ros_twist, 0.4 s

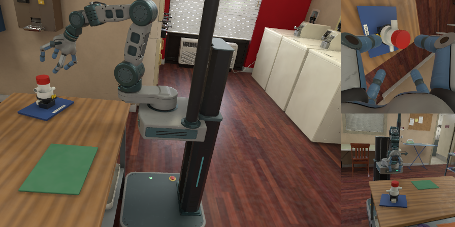R 587 -84 265, 54 -13 -83, 30 -89 34, 89, tips 0 -54 158, 54 0 157, 0 54 157, -54 0 157. Base. Camera 150 1061 671, -11 -87 -49, -99 7 11

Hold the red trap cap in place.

finished: true
